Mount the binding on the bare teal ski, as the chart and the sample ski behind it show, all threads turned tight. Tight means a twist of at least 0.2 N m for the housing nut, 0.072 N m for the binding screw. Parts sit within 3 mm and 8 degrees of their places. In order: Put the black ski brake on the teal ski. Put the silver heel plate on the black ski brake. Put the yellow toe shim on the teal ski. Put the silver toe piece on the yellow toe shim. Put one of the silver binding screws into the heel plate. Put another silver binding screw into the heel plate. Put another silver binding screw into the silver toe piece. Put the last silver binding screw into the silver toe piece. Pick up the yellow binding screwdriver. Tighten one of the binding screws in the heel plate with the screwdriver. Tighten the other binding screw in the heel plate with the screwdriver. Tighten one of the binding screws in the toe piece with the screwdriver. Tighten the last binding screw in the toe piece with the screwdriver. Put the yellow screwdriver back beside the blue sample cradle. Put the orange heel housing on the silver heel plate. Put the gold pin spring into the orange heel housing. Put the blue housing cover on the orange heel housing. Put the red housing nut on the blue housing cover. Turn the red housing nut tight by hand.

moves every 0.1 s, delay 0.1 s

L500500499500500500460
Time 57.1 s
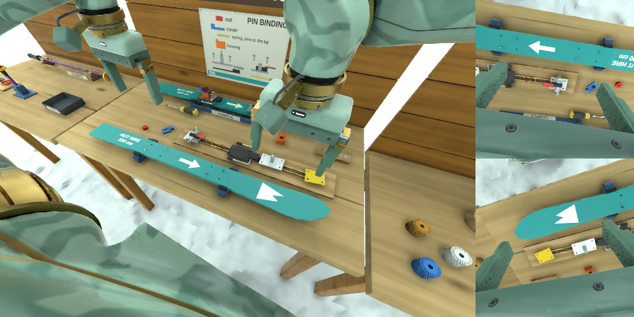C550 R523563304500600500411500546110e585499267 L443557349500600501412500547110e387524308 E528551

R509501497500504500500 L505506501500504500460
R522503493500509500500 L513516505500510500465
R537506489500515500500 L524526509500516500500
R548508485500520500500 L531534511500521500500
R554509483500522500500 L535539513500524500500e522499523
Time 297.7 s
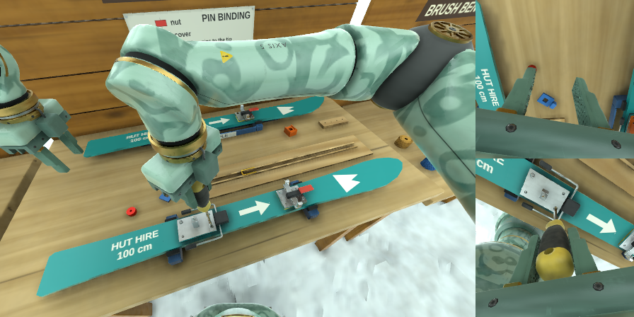C548 R483574294501600500568499574033e554523308 L405579321500600500499500600046e368540259 E500549

R503502502500559501500
R503502501500559501500e503519503
R503502500500559500500
R503502499500560500500
R503502498500559500500
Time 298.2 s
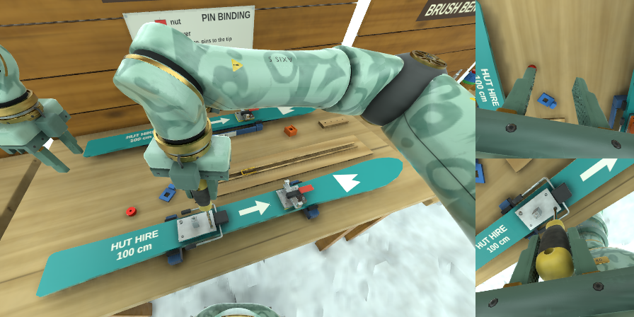C548 R485574295500600500592500461033e555531309 L405579321500600500499500600046e368540259 E500549

R503503498500559500500e499521501
R502503497500559500500
R501502497500556500500
R501499498499535501500e500506500
R500495499499508501500
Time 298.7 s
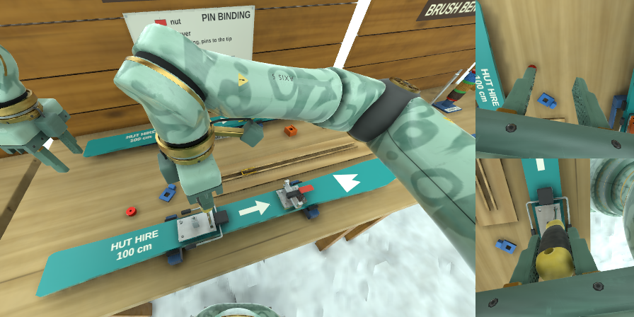C548 R486574294500600500531500405033e554537309 L405579320500600500499500600046e368540259 E500549

R499494500499477501500
R498497501500453501500
R499499502500444500500
R498499502500442500500
R498499501500442501500
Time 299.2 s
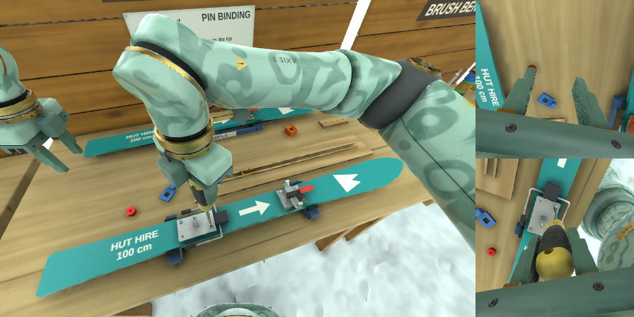C548 R485572294500600500590500456033e555529308 L405579320500600500499500600046e368540259 E500549

R497499501500442501500
R497499500500442500500
R497499499500441500500e498489498
R498499498500441501500
R498499497500442501500
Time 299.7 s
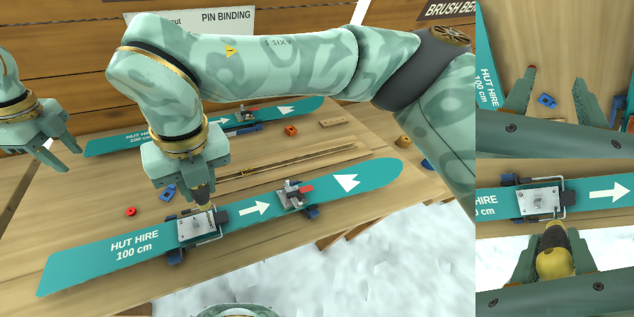C548 R483572294500600500578500562033e555522307 L405579320500600500499500600046e368540259 E500549

R499500497500442500500
R499499497500441500500
R500499496500441500500
R501499496499442500500
R502499497499442500500e502496499
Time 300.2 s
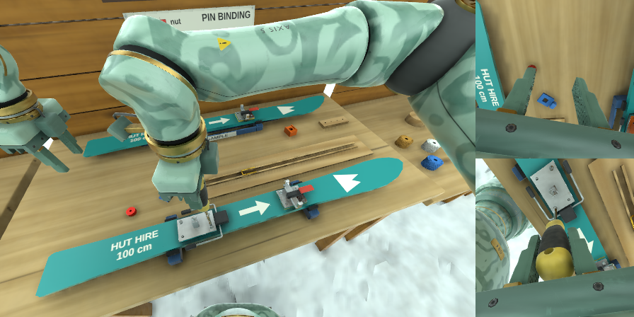C548 R483573293500600500478500598033e554515306 L405579320500600500499500600046e368540259 E500549

R502499497500442501500
R502499497500441501500
R503499498500442500500
R504500499500442499500
R503500499500442500500
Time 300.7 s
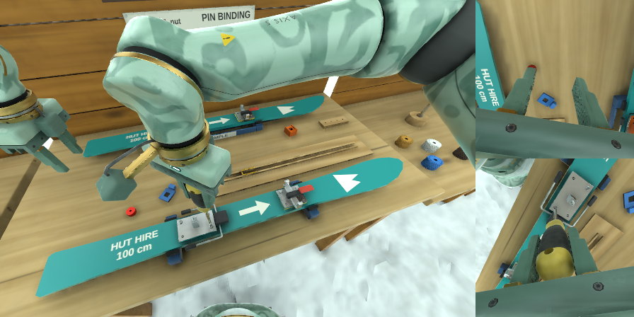C548 R485573292500600500401500513033e556511304 L405579320500600500499500600046e368540259 E500549

R503500500499441500500
R504500501500445500500
R502500500500467500500
R501500499500489500500
R500499499500498500500
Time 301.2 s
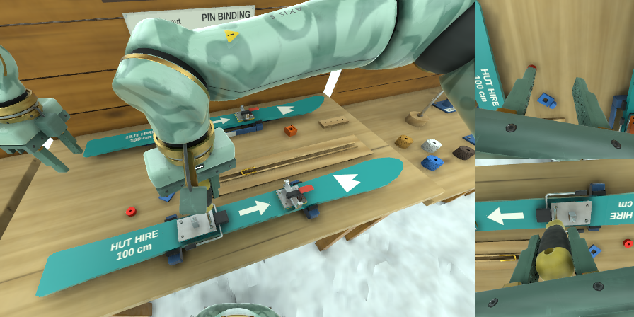C548 R486573292500600500413500451033e557509304 L405579320500600500499500600046e368540259 E500549

hold
R500500500
R501503499
R501505499500504500500
R499503499500524500500
R497502499500547499500e495509503
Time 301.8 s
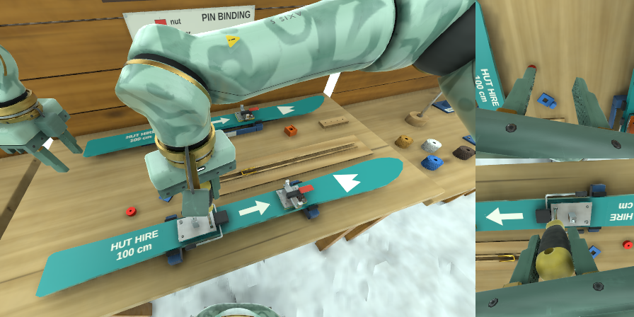C548 R485574292500600500406500465033e557510304 L405579320500600500499500600046e368540259 E500549

R496502499500557499500
R497502500500559500500
R497502500500559500500
R497502501500559500500
R498502502500560500500
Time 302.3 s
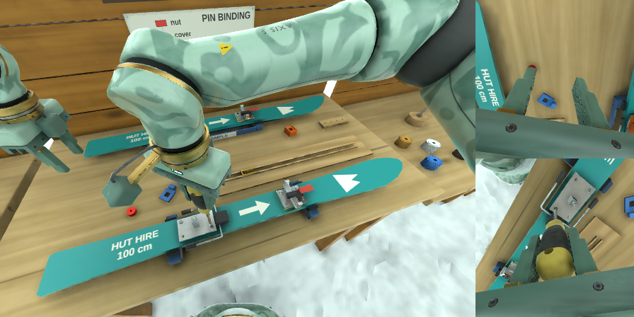C548 R484574292501600500419500558033e554514305 L405579321500600500499500600046e368540259 E500549

R498502502500560500500e501513504
R499502502500559500500
R499502503500559500500
R500502503500559500500e501516504
R501502503501560500500
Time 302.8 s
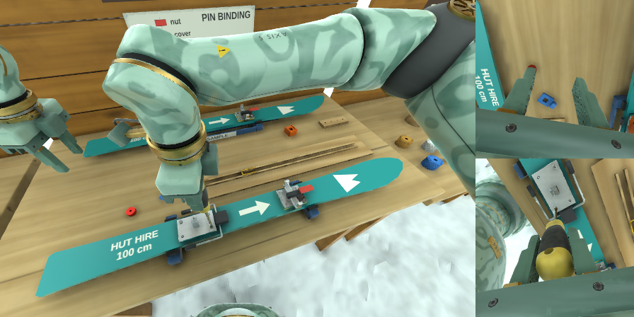C548 R483574293501600500517500598033e554520307 L405579320500600500499500600046e368540259 E500549

R502502502500560501500
R502502502500559501500
R502502501500559500500
R502502501500560500500
R503502500500559500500e503520503
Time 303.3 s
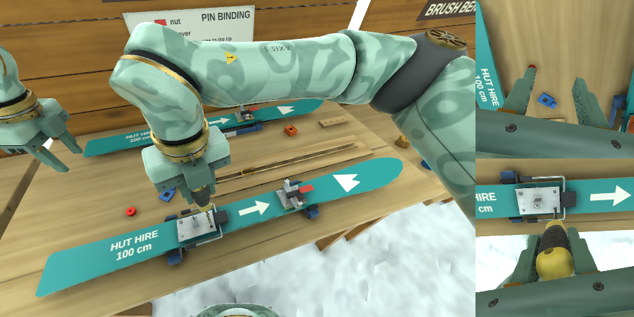C548 R484574295501600500599499516033e555526308 L405579320500600500499500600046e368540259 E500549

R503502499500559500500
R503502498500559501500
R503502498500559501500
R502502497500560500500
R501502497500556500500
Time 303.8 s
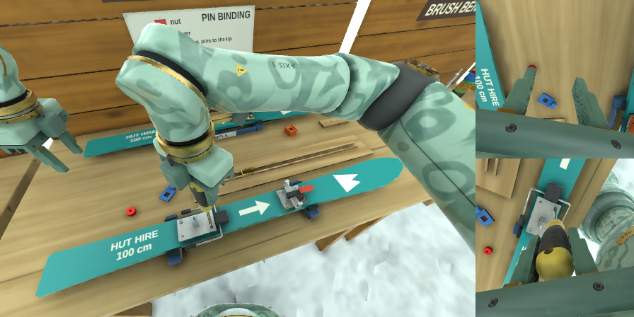C548 R486574294501600501557500418033e555534309 L405579320500600500499500600046e368540259 E500549

R500498498500535501500
R500495499499508501500
R499495501499477501500
R499497502500453500500e503489500
R498499502500444500500
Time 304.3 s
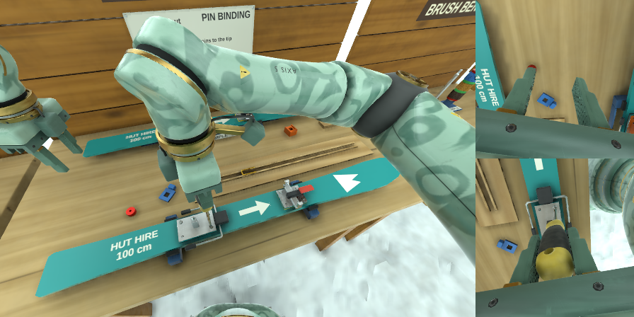C548 R486572294500600500563500422033e555533309 L405579320500600500499500600046e368540259 E500549

R498499502500442501500
R498499501500442501500
R497499500500442500500
R497499499500442500500
R497499499500441501500
